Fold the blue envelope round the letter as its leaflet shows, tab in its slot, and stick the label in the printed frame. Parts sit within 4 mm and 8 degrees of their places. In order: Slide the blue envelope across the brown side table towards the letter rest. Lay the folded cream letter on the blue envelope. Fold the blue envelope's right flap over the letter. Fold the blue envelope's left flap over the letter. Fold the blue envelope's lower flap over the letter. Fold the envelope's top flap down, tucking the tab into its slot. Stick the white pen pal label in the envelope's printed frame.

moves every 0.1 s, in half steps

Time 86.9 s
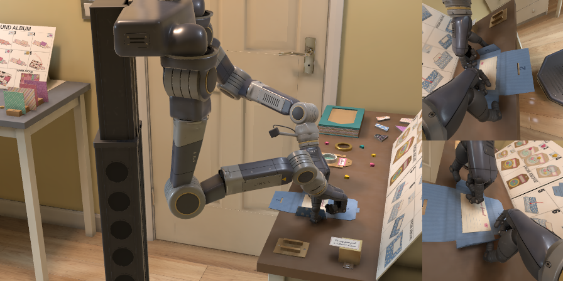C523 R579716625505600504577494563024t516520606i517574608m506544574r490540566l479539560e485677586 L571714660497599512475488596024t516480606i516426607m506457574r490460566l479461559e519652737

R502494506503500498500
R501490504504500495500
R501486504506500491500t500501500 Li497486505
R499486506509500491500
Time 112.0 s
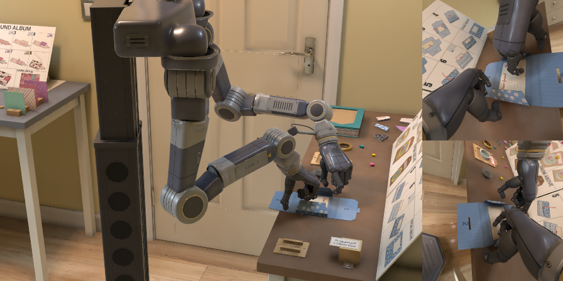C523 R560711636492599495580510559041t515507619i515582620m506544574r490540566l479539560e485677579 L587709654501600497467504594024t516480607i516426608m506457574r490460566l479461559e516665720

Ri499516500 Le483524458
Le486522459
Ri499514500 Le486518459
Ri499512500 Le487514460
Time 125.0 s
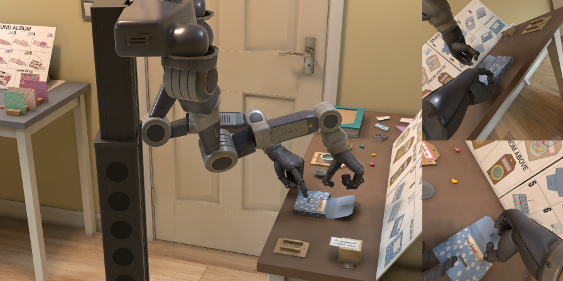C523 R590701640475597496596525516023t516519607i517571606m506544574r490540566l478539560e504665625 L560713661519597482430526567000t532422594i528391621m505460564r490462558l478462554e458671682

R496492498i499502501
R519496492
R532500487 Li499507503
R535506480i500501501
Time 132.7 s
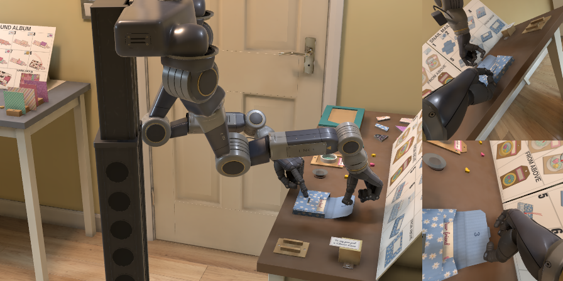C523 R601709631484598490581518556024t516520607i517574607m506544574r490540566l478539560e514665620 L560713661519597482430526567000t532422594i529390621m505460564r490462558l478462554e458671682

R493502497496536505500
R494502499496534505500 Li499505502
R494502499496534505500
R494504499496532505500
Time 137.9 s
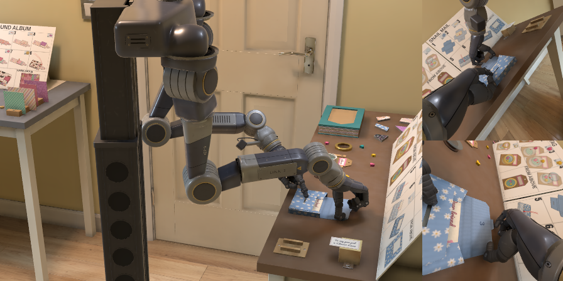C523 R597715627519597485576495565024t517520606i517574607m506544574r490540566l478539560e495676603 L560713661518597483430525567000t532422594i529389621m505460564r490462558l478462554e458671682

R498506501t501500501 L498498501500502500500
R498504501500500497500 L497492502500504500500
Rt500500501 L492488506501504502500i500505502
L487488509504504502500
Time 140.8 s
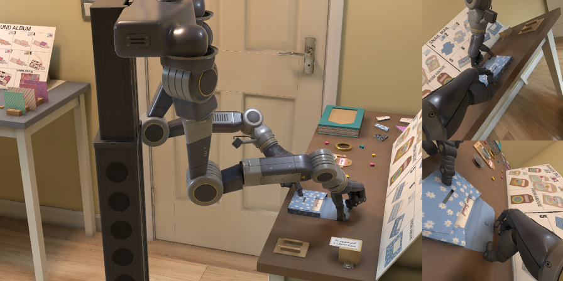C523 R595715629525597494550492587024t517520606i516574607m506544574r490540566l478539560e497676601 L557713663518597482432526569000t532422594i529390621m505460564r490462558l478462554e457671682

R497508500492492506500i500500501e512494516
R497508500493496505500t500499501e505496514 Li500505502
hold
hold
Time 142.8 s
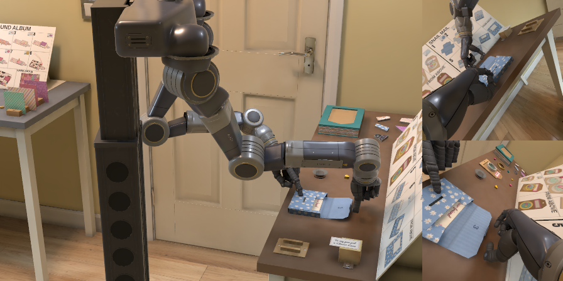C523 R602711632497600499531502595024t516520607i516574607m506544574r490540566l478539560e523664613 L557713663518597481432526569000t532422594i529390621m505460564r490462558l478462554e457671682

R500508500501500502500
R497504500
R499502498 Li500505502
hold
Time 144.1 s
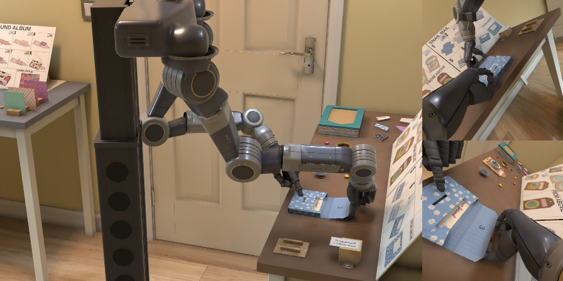C523 R599715633496600499531502595024t516520607i516574607m506544574r490540566l478539560e521665613 L557713663518597481432526569000t532422594i529390621m505460564r490462558l478462554e457671682

R492490503
R490484502501500502500
R488480504t501500500 Li499505502
R483480504500500500500t502500500e489502508
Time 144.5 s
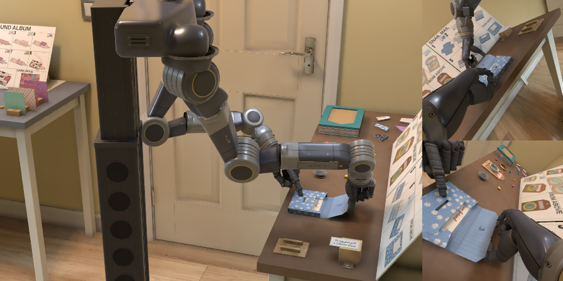C523 R598712634496600499531502595024t515520607i516574607m506544574r490540566l478539560e520666613 L557713663518597481432526569000t532422594i529390621m505460564r490462558l478462554e457671682

R477480506
R473480510
R468482510i500499501
R467480509
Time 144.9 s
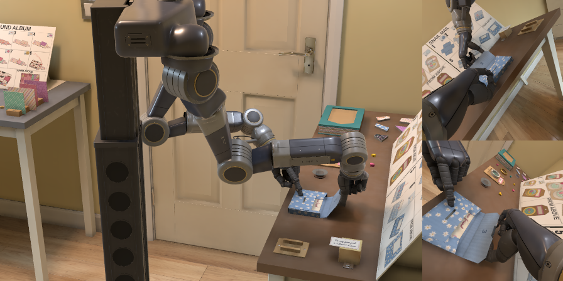C523 R592707635496600499531502595025t517520607i516574608m506544574r490540566l478539560e516667614 L557713663518597481432526569000t532422594i529390621m505460564r490462558l478462554e456671682

R465480510t501500499
R464480511
R462482512
R460488513t501500500
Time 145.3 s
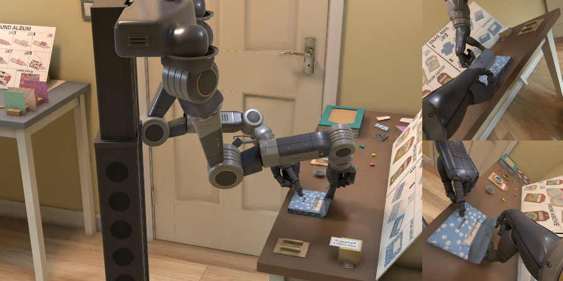C523 R584703638496600499531502595024t517520606i516573608m506544574r490540566l478539560e509670613 L557713663518597481432526569000t532422594i529390621m505460564r490462558l478462554e457671682

R460492513i500500499
R460496513500502500500
R464500511500504500500
R475504506498514501500i500501500
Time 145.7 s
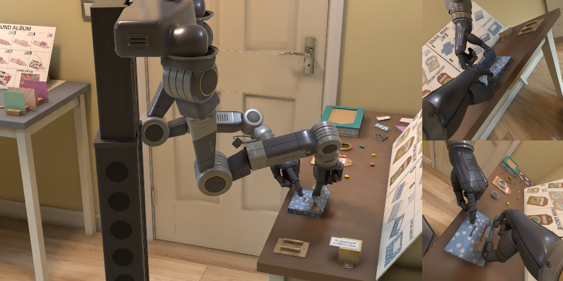C523 R576703641496600499534502594024t518520606i516573607m506544574r490540566l478539560e502673609 L557713663518597481432526569000t532422594i529390621m505460564r490462558l478462554e457671682

R487506502497526500500e469508487 Li500506502
R496506501497532500500t500501500
R497506500496534501500
R499508498494534499500
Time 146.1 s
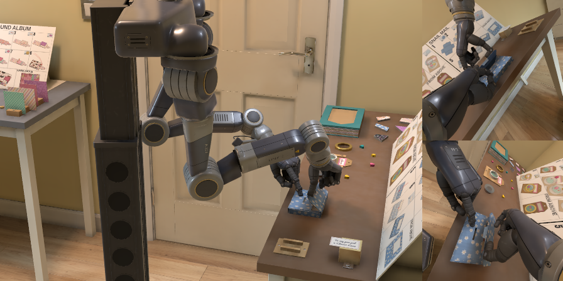C523 R575704641495600497555505583023t517521606i516574607m506544574r490540566l478539560e495675606 L557713663518597481432526569000t532422594i529390621m505460564r490462558l478462554e457671682

R497508500494534499500t499500501
R499508498494534502500t499499501
R500508497495534506500
R502508496494534509500
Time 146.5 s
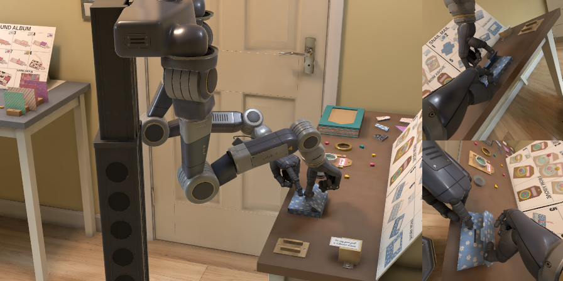C523 R576706640491599494575511565024t516520607i516574607m506544574r490540566l478539560e492676603 L557713663518597481432526569000t532422594i529390621m505460564r490462558l478462554e457671682

R504508495494532509500
R504508495492532510500t501500500
R501510494492532510500
R501508494494532509500
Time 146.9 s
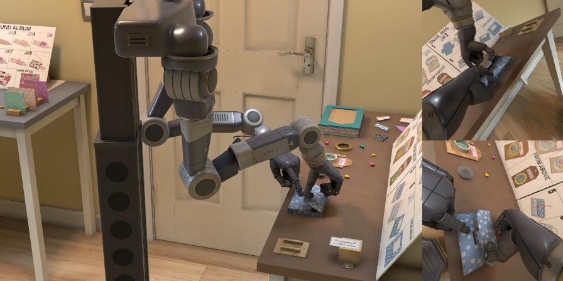C523 R576708639482598492587520544024t517520606i516574607m506544574r490540566l478539560e493675607 L557713663518597481432526569000t532422594i529390621m505460564r490462558l478462554e457671682

R503508493494532509500
R503508493495532511500t501500500e507488531
R503510493495532513500e510488535
R501508494495530513500
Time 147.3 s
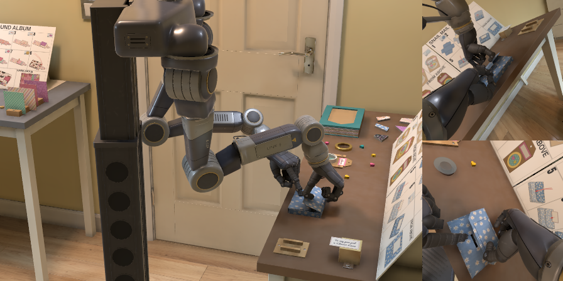C523 R576710638472596494593529524024t517520606i516574607m506544574r490540566l478539560e495672613 L557713663518597481432526569000t532422594i529390621m505460564r490462558l478462554e457671682

R499508496496528512500t501500500
R496506498500520510500
R493504497500512507500 Li499505501
R492504499498506504500t501499500
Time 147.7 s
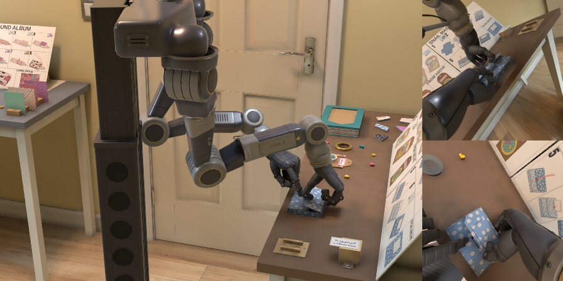C523 R575711637463593497593537508024t518520606i516574607m506544574r490540566l478539560e497671616 L557713663518597481432526569000t532422594i529390621m505460564r490462558l478462554e457671682

R493504500500504503500
Li499506502
Li499507502
Li499507503
Li499508503
Ri500499500
Li499506502
hold
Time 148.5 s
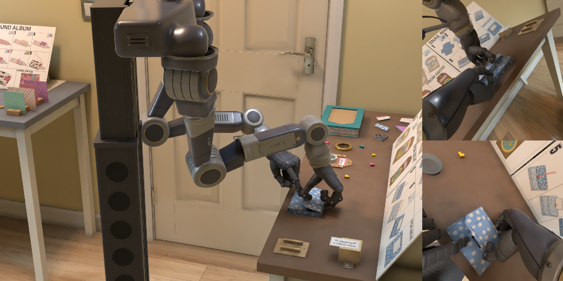C523 R575711637462593498592538506025t518520606i516574608m506544574r490540566l478539560e497671616 L557713663518597481432526569000t532422594i529390621m505460564r490462558l478462554e457671682

R497502500499500496500
R496506501500500490500
R496506501502500489500 Li500506503
R494504499501500492500t501500501
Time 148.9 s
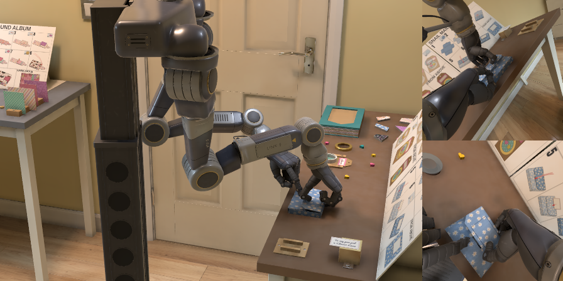C523 R575712637467594498594533507025t518519606i516574608m506544574r490540566l478539560e494672613 L557713663518597481432526569000t532422594i528390621m505460564r490462558l478462554e457671682

R497502500499500496500
R497502500499500498500 L499506498i500505502
L500504497i499506502
R497502500500500497500 L500502497
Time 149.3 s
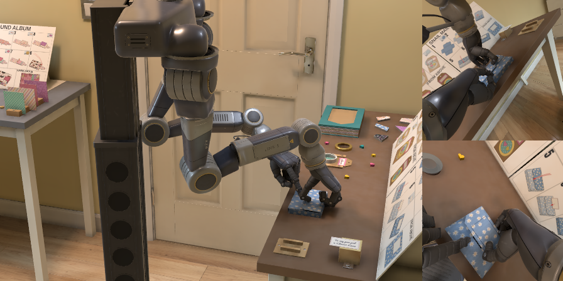C523 R575713637470595498595530506025t519519607i516575608m506544574r490540566l478539560e494673612 L557713663518597481432526569000t532422594i529391622m505460564r490462558l478462554e457671682

Rt499500500i500498500 L499500498
Li500504501
L500500500i500504501
hold
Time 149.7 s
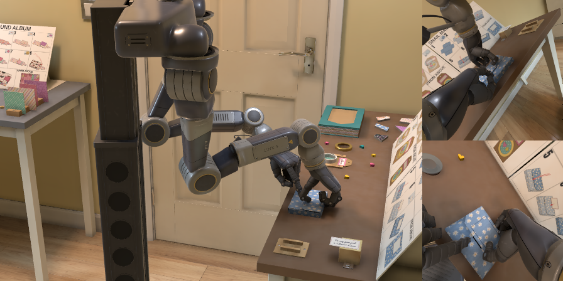C523 R575713637471596498595529506025t518519607i516574608m506544574r490540566l478539560e493673611 L557712662517597482432525569000t532422594i529392622m505460564r490462558l478462554e457671682

Li499502500
hold
Li499501500
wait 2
Rt500501499
hold
R497504500501500494500 L499502498500500500500i500501501
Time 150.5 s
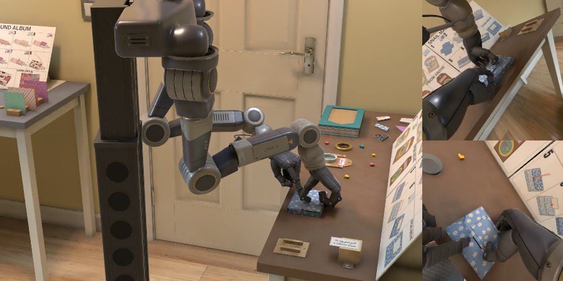C523 R575713637471596498595529506024t518520606i516574608m506544574r490540566l478539560e493673611 L557712662517597482432524569000t532422594i529392622m505460564r490462558l478462554e457671682

R497506500500500490500t499500500
R497506500499500488500 Li499500500
R497508500500500490500t499499501 Li500499500
R499506498t499499501
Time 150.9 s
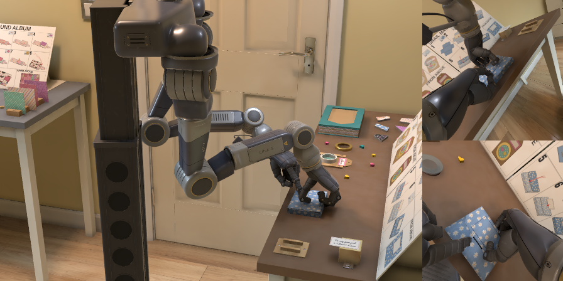C523 R575713638478598498597522506023t517520605i516574608m506544574r490540566l478539560e490675607 L557712662517597482432525569000t532422594i528391622m505460564r490462558l478462554e457671682

R500502497501498502500
R505492497501496504500t499499502
R508480494501494504500 Li500499499
R510468493500488503500t499500500i500501500 L499500498
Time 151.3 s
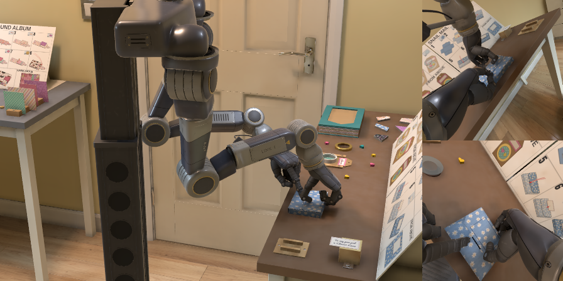C523 R576712637476597498597524508024t516519607i517573608m506544574r490540566l478539560e492674609 L557713662517597482432525569000t532422594i529390622m505460564r490462558l478462554e457671682

R509462491500480500500t500500499
R509464491499474498500
R507472493500470500500
R507476493500468500500
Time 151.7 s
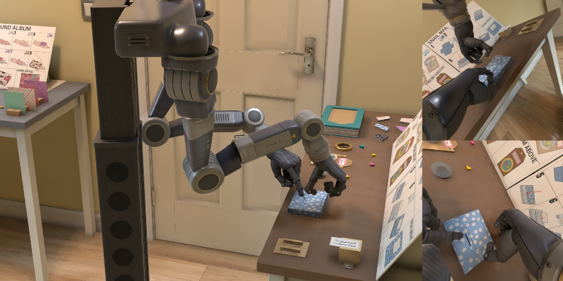C523 R578704635476597493593525527024t516519606i516574608m506544574r490540566l478539560e496673612 L557713662517597482432525569000t532422594i529390621m505460564r490462558l478462554e457671682

R507476493500466500500e518492515 Li500501501
R507476493500466500500e519490516
R507478493500466500500
R505482494500472500500
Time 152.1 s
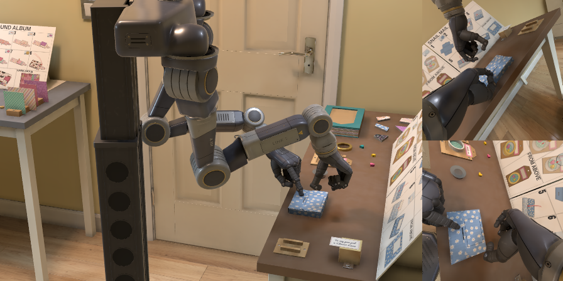C523 R580699633479597487583525550024t516519606i516574608m506544574r490540566l478539560e500671615 L557712662517597482432525569000t532422594i529390622m505460564r490462558l478462554e457671682

R502488496500480500500
R500492497500488500500
hold
Li500501500
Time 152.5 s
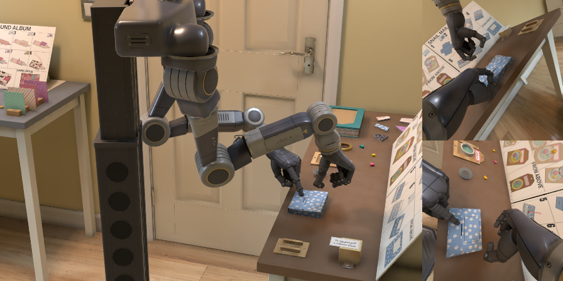C523 R581697633480597485577525558024t516519606i516574608m506544574r490540566l478539560e503670616 L557713662517597482432525569000t532422594i529390622m505460564r490462558l478462554e457671682

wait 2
Rt501500501i500501502
Rt501496508i498507510
Rt503485516i498519516
Rt501475516i499525514
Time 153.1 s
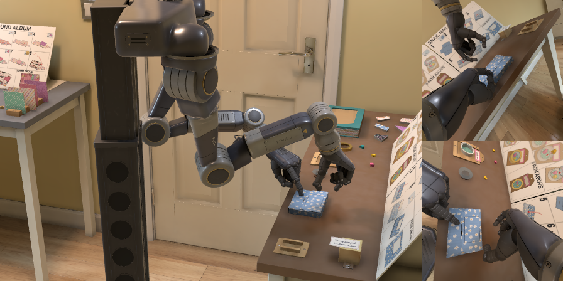C523 R581697633480597485578525558041t518510619i514588622m506544574r490540566l478539560e502670616 L557713662517597482432525569000t532422594i529390621m505460564r490462558l478462554e457671682

Rt498474508i501519506
Ri501510500
Ri501504499 Li500502500
Rt499497499i500505498
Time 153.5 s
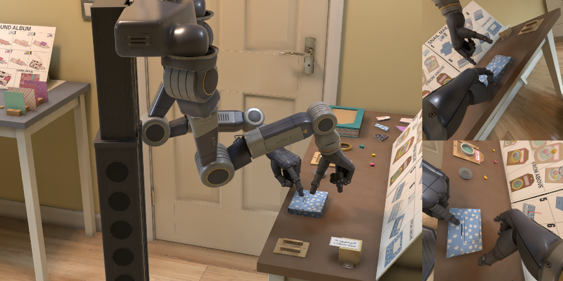C523 R581697633480597485578525558070t516489623i515603625m506544574r490540566l478539560e502670616 L557713662517597482432525569000t532422594i529390621m505460564r490462558l478462554e457671682

Rt499498500
Rt500503501i500498500 Li500503501
R498498497500496500500t500517502i500492501 L500498500
R497496492499490498500i500490500 L500496500
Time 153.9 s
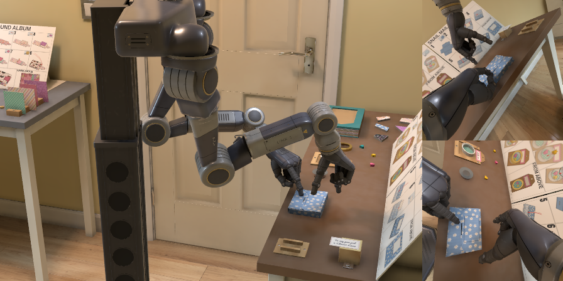C523 R581697632481597485576525560057t515498625i515595627m506544574r490540566l478539560e503670615 L557712662517597482432525569000t532422594i529391621m505460564r490462558l478462554e457671682

R495494486494484499500t500513500 L497488500i499503501
R491492480492476499500t500510499i500497498 L497478500i499502501
R490490475492470499500t500512500i500493499 L497470507i500498500
R489490474492468499500t500513500i500489500 L495464518
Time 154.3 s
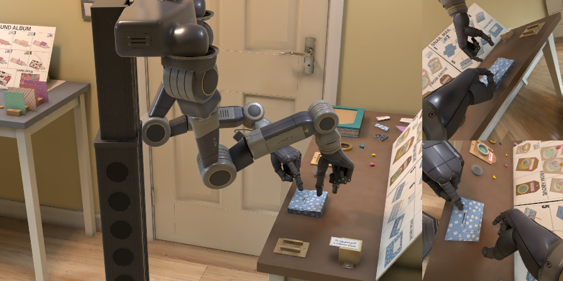C523 R580695628486596476564528572038t515513624i515586625m506544574r490540566l478539560e504671614 L557707664517597483432524569000t532422594i528392622m505460564r490462558l478462554e457671682

R490490473489466498500t500511500i500488500 L494464533500502500500i501497499
R490492473489466498500t500509500i500488500 L493468546
R489490474490466500500t500508500i500488500 L492470557500500500500i500499500
R489490474490468500500t500502499i500494499 L492468565500498500500
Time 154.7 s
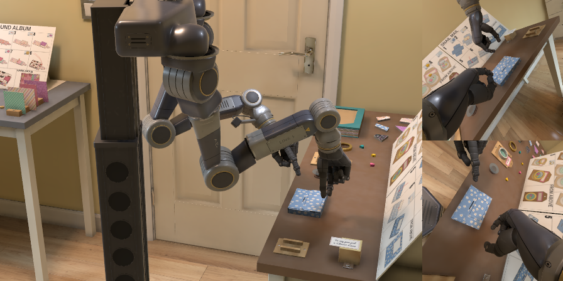C523 R578693621495594465543534584019t515524624i515571626m506544574r490540566l478539560e505671612 L556700675517597482432525569000t532422594i529390621m505460564r490462558l478462554e460672681

R489490474489468498500t500498500i500499500 L491470575500494500500
R489490471489466498500t500501500i500497500e503500498 L492470582501492502500
R489490471492466499500t501518496i502482496m500500498r500500498l501500498 L489470586501492502500
R489490474492466499500t500503500i500496500m500499500r499500500l501500500 L489470586500490500500
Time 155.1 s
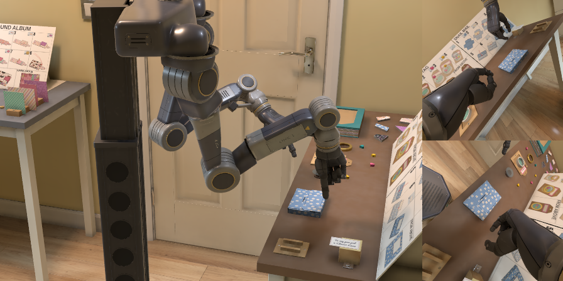C523 R577691616505591459524539589013t515527624i516566625m506544574r490540566l479539559e506671610 L554694691518597483429524566000t532422594i529390622m505460564r490462558l478462554e467674681

R489490474489466498500t501510498i501490498m500500499r500500499l500500499 L492470582500490500500
R489490471489468498500t499493502i498508502m500500501r500500501l500500501 L491472577501492502500
R489492471489468498500 L493480559501494502500
R488494472490468500500 L494486536500496500500
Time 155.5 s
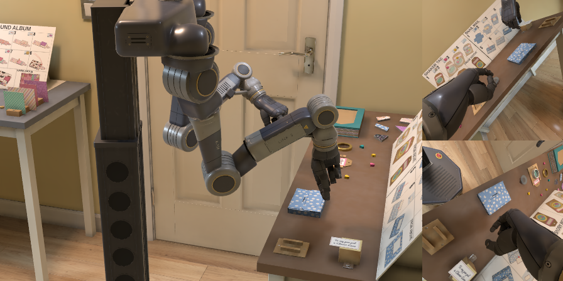C523 R575689609519587454499547588012t515528624i515566625m506543574r490540566l479539559e506672607 L552688708519597484425524561000t532422594i529390622m505460564r490462558l478462554e478677684

R486498470490466500500 L495492518
R488500469489466498500 L497496507
R489504471489466498500 L498498501
R489506471490468500500
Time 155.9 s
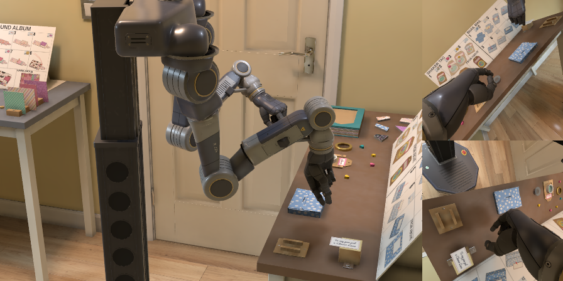C523 R573689603530583454480553582014t515526624i515567625m506544574r490540566l479539559e505674603 L552688710519597485424524561000t532422594i529390622m505460564r490462558l478462554e480677685

R488506469492468499500
R488506469490466497500
R488508469489466498500
R488508469489468498500
